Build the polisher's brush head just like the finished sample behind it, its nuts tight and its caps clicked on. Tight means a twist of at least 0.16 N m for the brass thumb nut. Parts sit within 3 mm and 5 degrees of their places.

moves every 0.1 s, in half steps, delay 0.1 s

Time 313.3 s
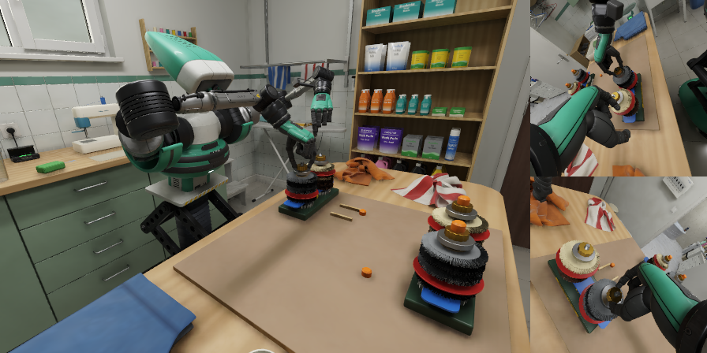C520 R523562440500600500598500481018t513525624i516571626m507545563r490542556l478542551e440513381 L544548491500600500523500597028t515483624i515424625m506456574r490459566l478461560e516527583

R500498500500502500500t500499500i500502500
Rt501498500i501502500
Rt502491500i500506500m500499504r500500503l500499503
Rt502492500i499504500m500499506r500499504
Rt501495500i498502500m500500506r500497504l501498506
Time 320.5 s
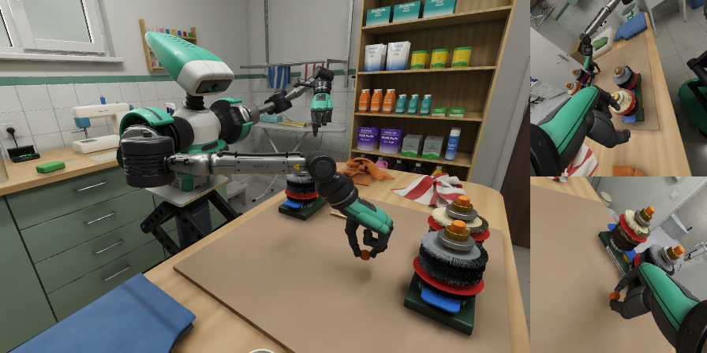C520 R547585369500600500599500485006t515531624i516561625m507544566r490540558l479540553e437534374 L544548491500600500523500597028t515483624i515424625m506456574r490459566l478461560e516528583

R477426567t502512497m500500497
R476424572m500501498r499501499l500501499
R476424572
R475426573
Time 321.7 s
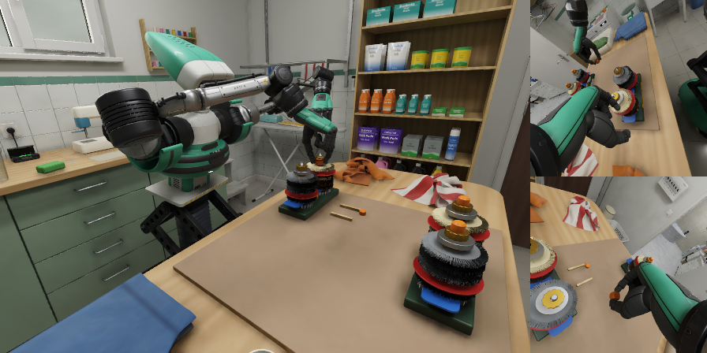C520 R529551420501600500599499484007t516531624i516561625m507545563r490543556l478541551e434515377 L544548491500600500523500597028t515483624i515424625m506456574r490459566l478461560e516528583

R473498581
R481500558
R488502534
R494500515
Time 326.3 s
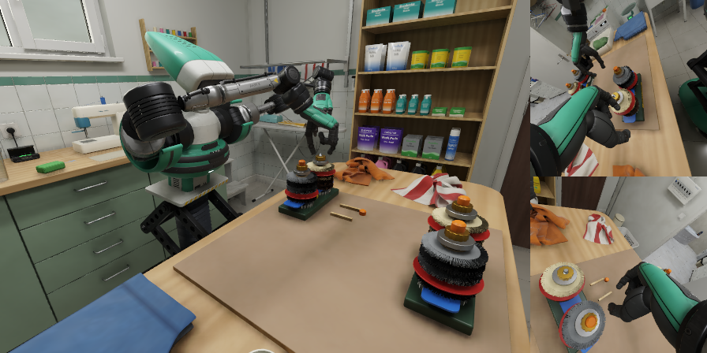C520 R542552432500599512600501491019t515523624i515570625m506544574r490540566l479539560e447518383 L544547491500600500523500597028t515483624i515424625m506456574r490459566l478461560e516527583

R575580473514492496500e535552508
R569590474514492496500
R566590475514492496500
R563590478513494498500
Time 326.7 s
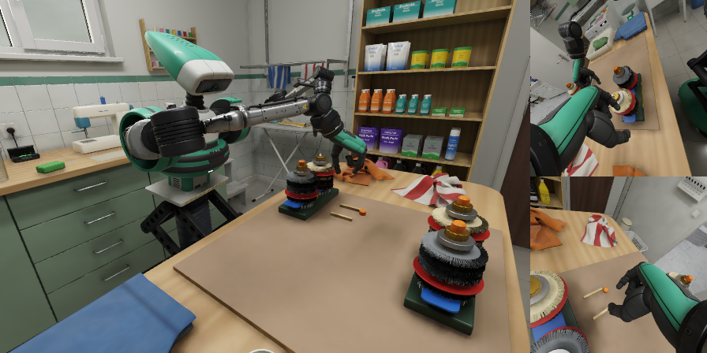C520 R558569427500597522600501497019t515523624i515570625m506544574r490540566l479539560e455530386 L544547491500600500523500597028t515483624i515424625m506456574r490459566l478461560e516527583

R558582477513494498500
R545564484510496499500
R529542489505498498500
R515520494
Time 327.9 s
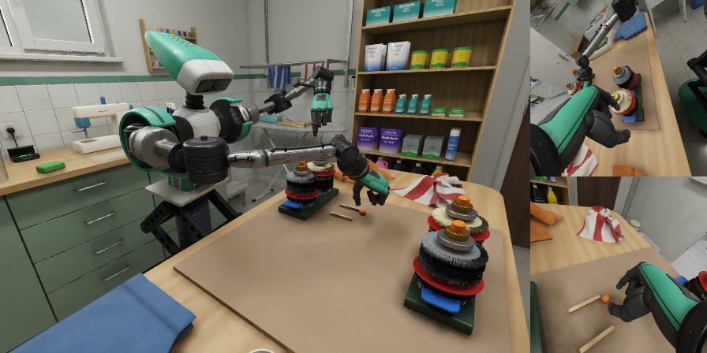C520 R569591427499595531600500502019t515523624i515570625m506544574r490540566l479539560e463543393 L544548491500600500523500597028t515483624i515424625m506456574r490459566l478461560e516527583

R500532509
R501516503
R499506502
hold
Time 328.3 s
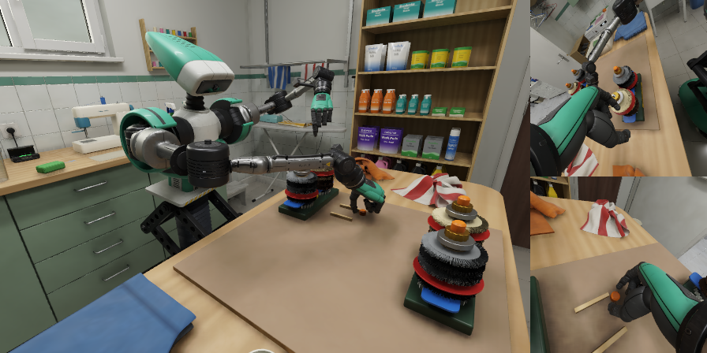C520 R570597429499595531600500502019t515523624i515570625m506544574r490540566l479539560e464545393 L544547491500600500523500597028t515483624i515424625m506456574r490459566l478461560e516528583

hold
hold
R499502497
hold
R500504500
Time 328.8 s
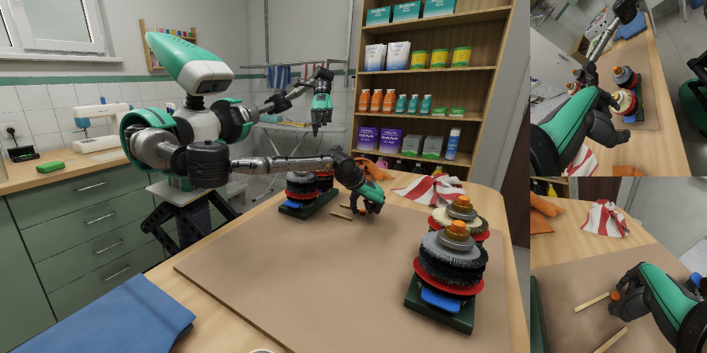C520 R569598429499595531600500502019t515523624i515570625m506544574r490540566l479539560e463545393 L544548491500600500523500597028t515483624i515424625m506456574r490459566l478461560e516528583

R499506502
R499506502
R500500500
hold
hold
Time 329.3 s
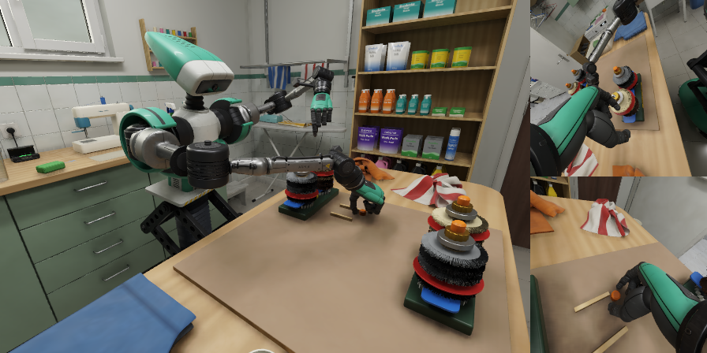C520 R569598429499595531600500502018t515524624i515570625m506544574r490540566l479539560e464545393 L544548491500600500523500597028t515483624i515424625m506456574r490459566l478461560e516528583

hold
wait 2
R500498500500498500500
Rt500503500i501497500
Rt500505500i501495500
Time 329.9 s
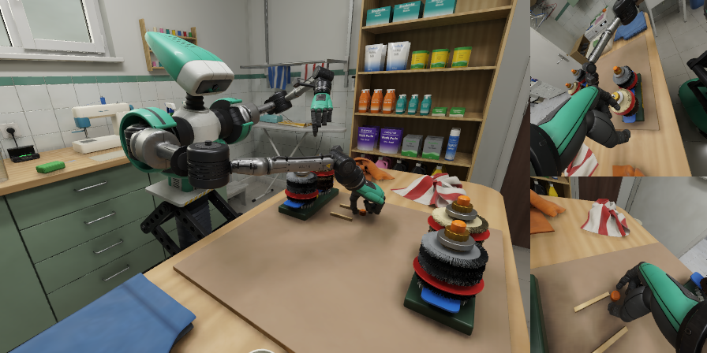C520 R570598429499595531600500502018t515524624i515570625m506544574r490540566l479539560e464546393 L544548491500600500523500597028t515483624i515424625m506456574r490459566l478461560e516528583

R497498501t500505500i500495500
Rt500505500i500495500
Rt500504500i500495500
R500500500500502500500t499504500i500495500
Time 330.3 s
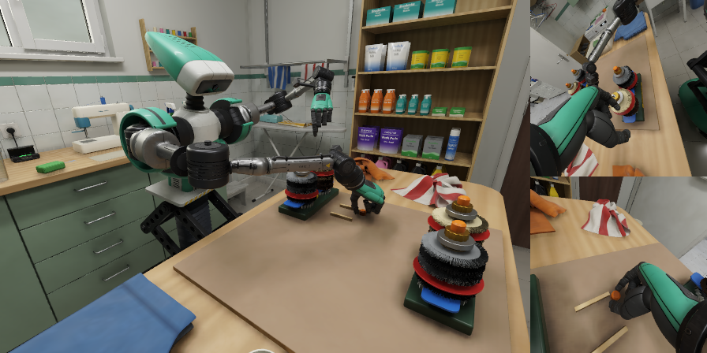C520 R569598429499595531600500502010t515530624i515565625m506544574r490540566l479539560e463545393 L544548491500600500523500597028t515483624i515424625m506456574r490459566l478461560e516528583

Rt499505500i500495500
Rt500503499i500497499r500500499
Rt501508497i501493497m500500498r500500498l500500498
Rt502512496i502489496m500500497r500500497l500500497
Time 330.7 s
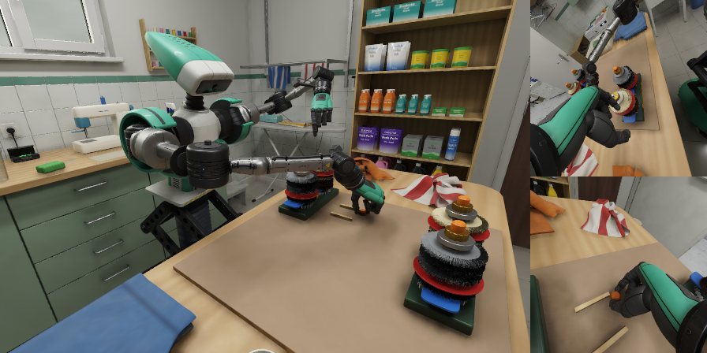C520 R569598429499595531600500502007t515531624i515562625m506544574r490540565l479539559e463545393 L544548491500600500523500597028t515483624i515424625m506456574r490459566l478461560e516528583

Rm500500497r500500497
R500496500t501511497m500500497r500500497l501500497
R500486500m500500497r500500497
R500472500m500500497r500500497l501501498
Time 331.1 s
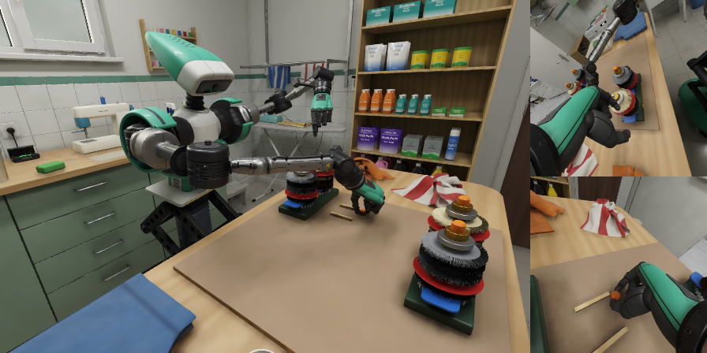C520 R569597429499595531600500502006t515532624i516562625m506544570r490540562l479539556e463545393 L544548491500600500523500597028t515483624i515424625m506456574r490459566l478461560e516528583

R496456503m500500497r500500497l500500498
R493440508
R486428517m500500497r500501497l500500498
R480418528e487454491
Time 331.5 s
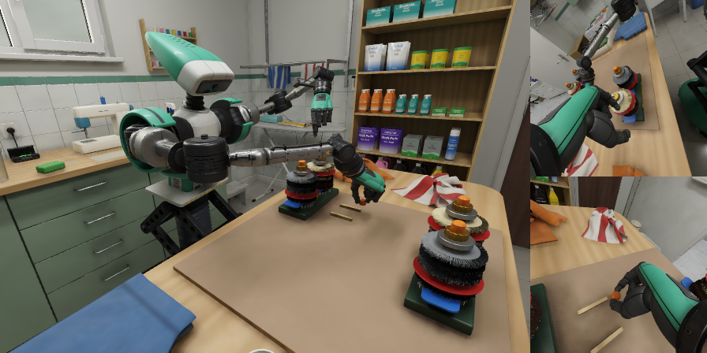C520 R568585431500595531600500502006t515532624i516562625m506544566r491540558l479539553e462540392 L544548491500600500523500597028t515483624i515424625m506456574r490459566l478461560e516528583

R474410534m500500497e490452492
R471406536r499501499l500501499e487448495
R466406541
R463408546
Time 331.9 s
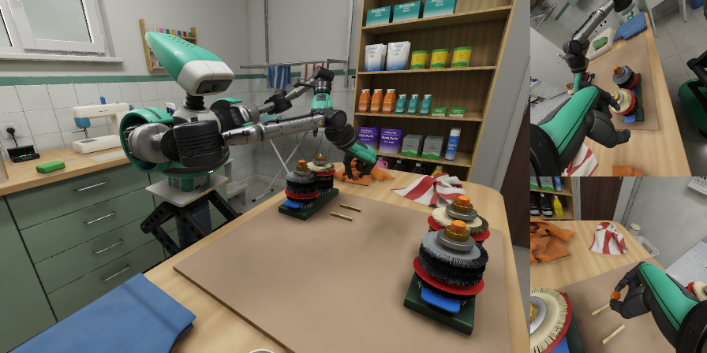C520 R563568437500595531600500501006t515532624i516562625m506544564r490541557l479540552e460532390 L544547491500600500523500597028t515483624i515424625m506456574r490459566l478461560e516528583

R455422557m500501499r500501499l500501499
R450434566
R448458569e487464499
R450476566e487470499
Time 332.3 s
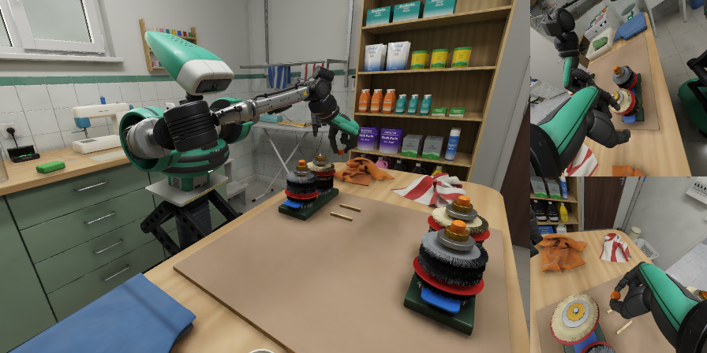C520 R552552451500595531600500501007t515532624i516562625m506545563r490542556l478541551e457521390 L544548491500600500523500597028t515483624i515424625m506456574r490459566l478461560e516527583

R461490549
R476494530
R490502515
R497500505
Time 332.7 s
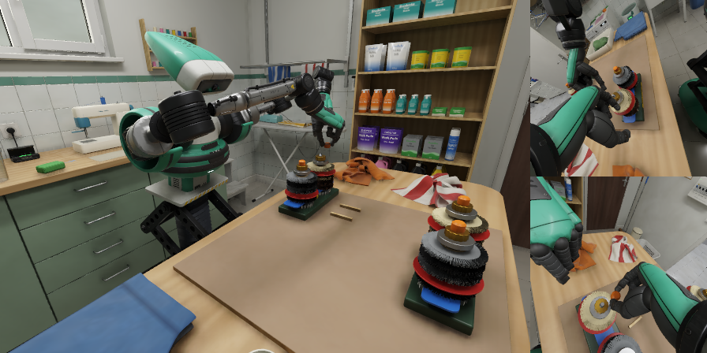C520 R546551459499595531600500501007t515532624i516562625m506545563r490542556l478541551e456518390 L544547491500600500523500597028t515483624i515424625m506456574r490459566l478461560e516527583

hold
hold
R495502504
R491506509
R485510515501500498500
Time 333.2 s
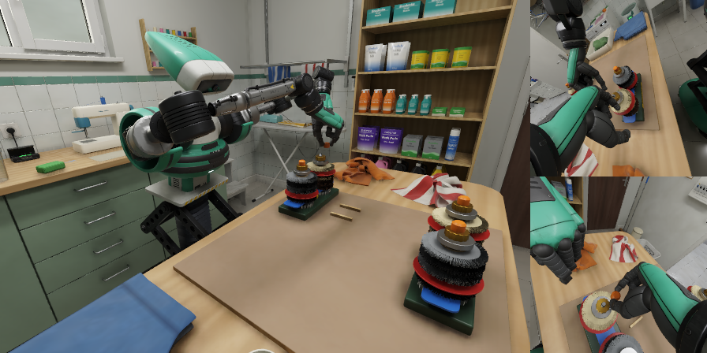C520 R545552460499595531600500502007t515532624i516562625m506545563r490542556l478541551e456518390 L544548491500600500523500597028t515483624i515424625m506456574r490459566l478461560e516527583

R481512517
R483516514
R491518509
R496518503
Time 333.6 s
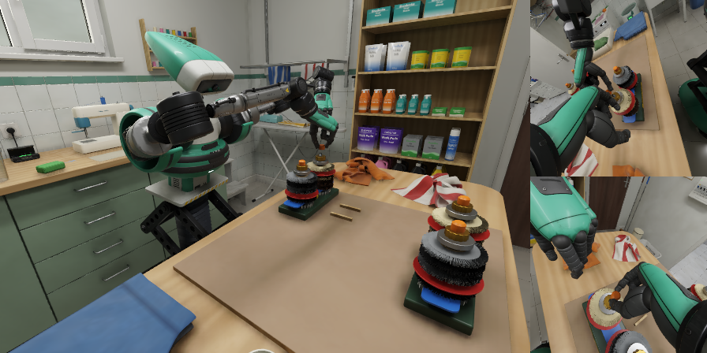C520 R542555463500595531600500502007t515532624i516562625m506545563r490542556l478541551e455519389 L544548491500600500523500597028t515483624i515424625m506456574r490459566l478461560e516527583

R499518502
R500516500500498500500
R500514500t502508498i501492498
Rt500503499i500497499
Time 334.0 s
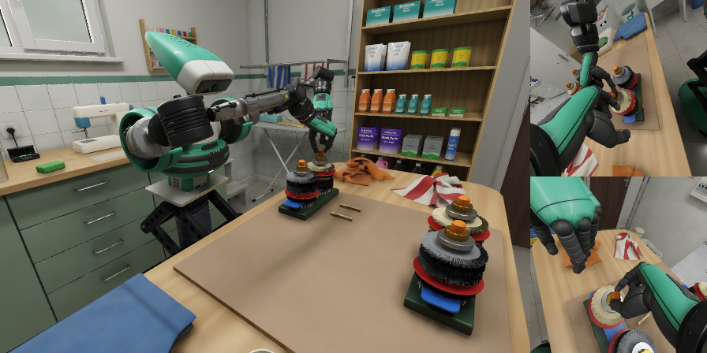C520 R542558463499595531600500502007t515532624i516562625m506545563r490542556l478541551e455521388 L544548491500600500523500597028t515483624i515424625m506456574r490459566l478461560e516527583

Rt500499500i500501500
Rt500499500i500501500
Rt500498500i500502500
Rt500498500i500502500
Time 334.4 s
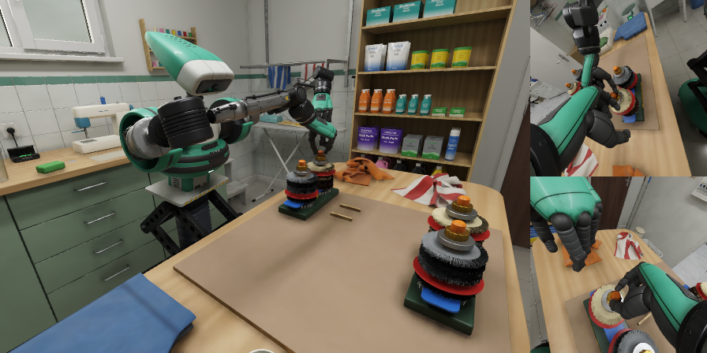C520 R542559463499595531600500503009t515530624i516563625m506545563r490542556l478541551e455521388 L544548491500600500523500597028t515483624i515424625m506456574r490459566l478461560e516527583

Rt500494500i500506500m500500502r500499501l500499501
Rr500497503l501498503
R500490500m500498507r500498506l501498505e499490502
R497482501m500498508e495486502
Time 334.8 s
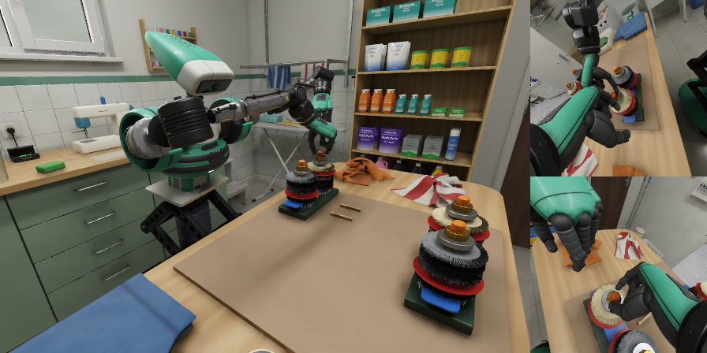C520 R542559463499595531600500503017t515525624i516569625m506545565r490540558l478540553e455520389 L544548491500600500523500597028t515483624i515424625m506456574r490459566l478461560e516528583

R486476501m500499508
R471478502m500500502r500500502l500500502
R468488500m500500502r500500502
R475500500m500500502r500500502l500500502
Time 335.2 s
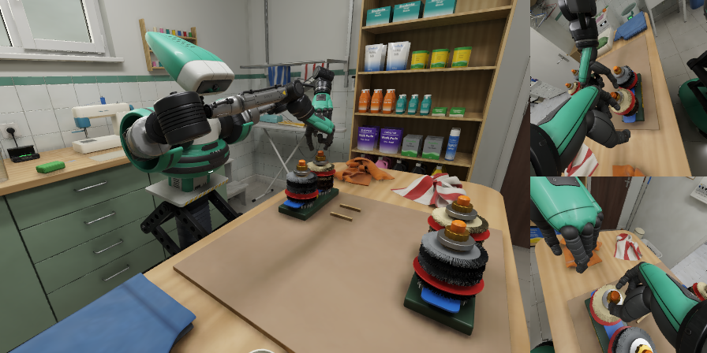C520 R538555463500595531600500503018t515524624i516570625m506543572r490540563l479539557e452518387 L544548491500600500523500597028t515483624i515424625m506456574r490459566l478461560e516528583

R487510499r500500502l500500502
R496514500r500500502
R500516500r500500502
R500518500i499501500
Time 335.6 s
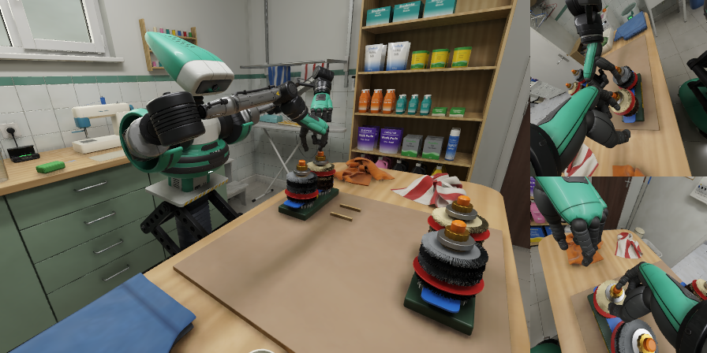C520 R536556463500595532600499503017t515524624i516569625m506543574r490540565l478539559e451519386 L544547491500600500523500597028t515483624i515424625m506456574r490459566l478461560e516528583

R500518500
Ri499502501
R499516502498500504500
Ri499503501
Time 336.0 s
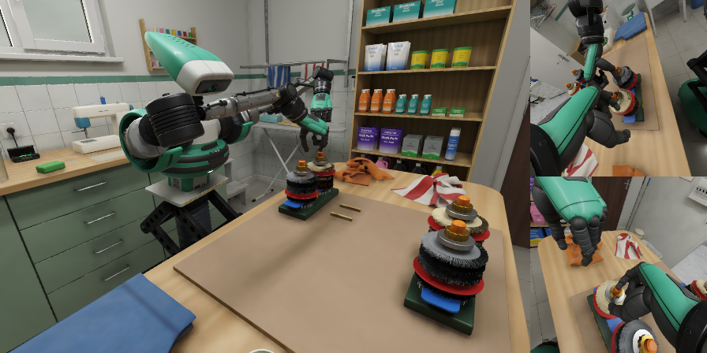C520 R536556463501595532600498502017t515524624i516569625m506543574r490540566l478539559e451519386 L544547491500600500523500597028t515483624i515424625m506456574r490459566l478461560e516528583

Rt500497500i499506501
R498508499t499491500i498513501
R495498493t500486500i499520500
R490488469t500484500i499528499
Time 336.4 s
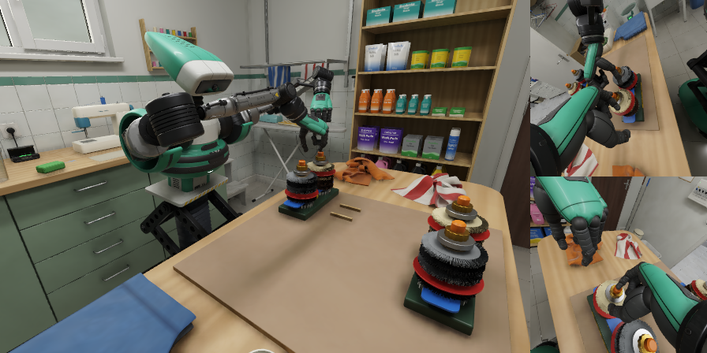C520 R535556463501595531600498502024t515518624i515572625m506543574r490540566l478539559e451519385 L544547491500600500523500597028t515483624i515424625m506456574r490459566l478461560e516528583

R481480444i499524497e459500471
R471474420i500504500e443502462
R463474409i501494501e434506459
R461476405t500499500i501491501
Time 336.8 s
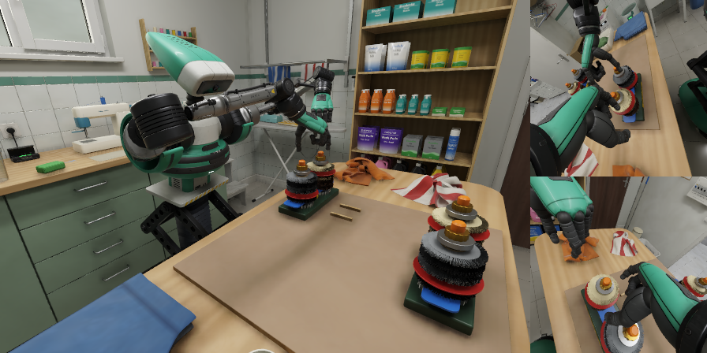C520 R531552450500595531600499502050t515505624i514596625m506543574r490540566l478539559e440520378 L544548491500600500523500597028t515483624i515424625m506456574r490459566l478461560e516528583

R464480405
R464486405i500498500
R465490403
R463494402e434520479
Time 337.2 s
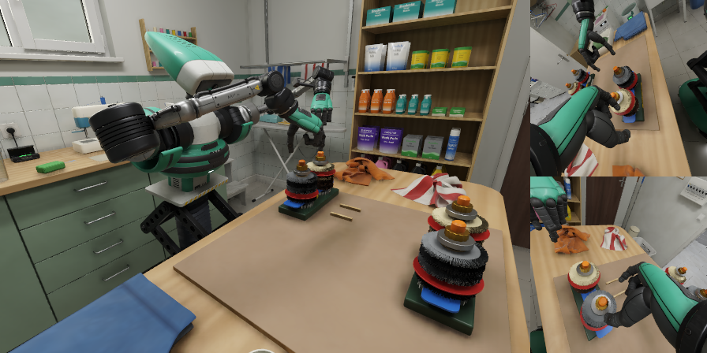C520 R523548430500595531600499502047t515504624i515589625m506543574r490540566l478539559e426524371 L544548491500600500523500597028t515483624i515424625m506456574r490459566l478461560e516528583

R462496404e436518483
R464498412e447516489
R470500422e456514492
R479500443
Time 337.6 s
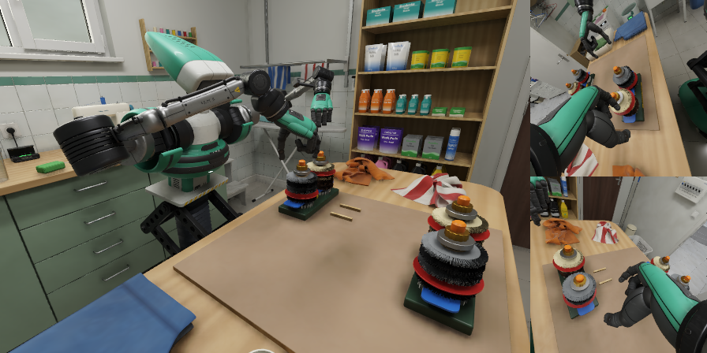C520 R516548410500595531600499502047t515504624i515589625m506543574r490540566l478539559e414528368 L544547491500600500523500597028t515483624i515424625m506456574r490459566l478461560e516528583

R487500465
R493500484
hold
hold
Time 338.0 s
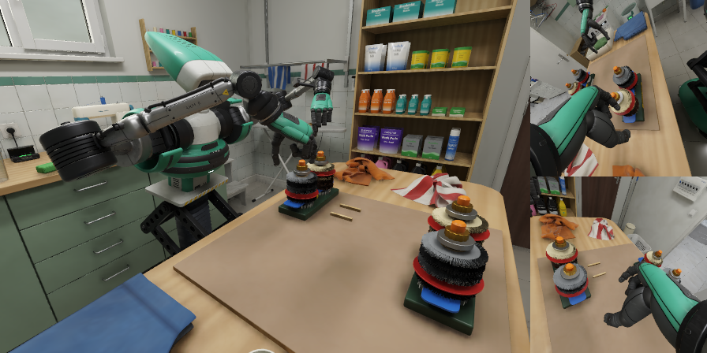C520 R513548403500595531600499502047t515504624i515589625m506543574r490540566l478539559e411529368 L544548491500600500523500597028t515483624i515424625m506456574r490459566l478461560e516528583

hold
hold
hold
hold
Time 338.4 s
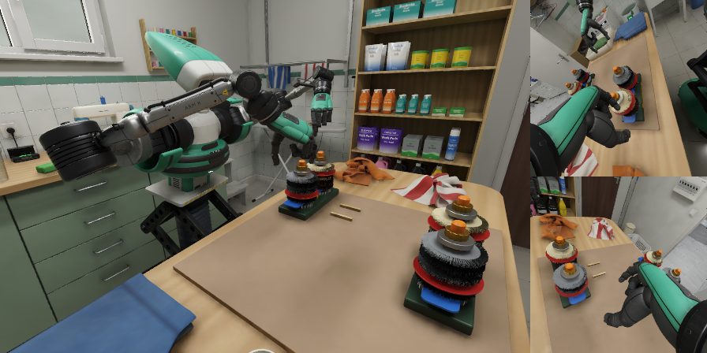C520 R513548403500595531600499502047t515504624i515589625m506543574r490540566l478539559e411529368 L544548491500600500523500597028t515483624i515424625m506456574r490459566l478461560e516528583

hold
hold
hold
hold
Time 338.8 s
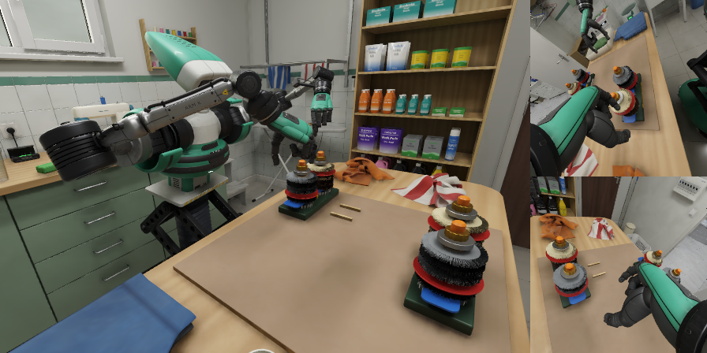C520 R513548403500595531600499502047t515504624i515589625m506543574r490540566l478539559e411529368 L544548491500600500523500597028t515483624i515424625m506456574r490459566l478461560e516528583

done
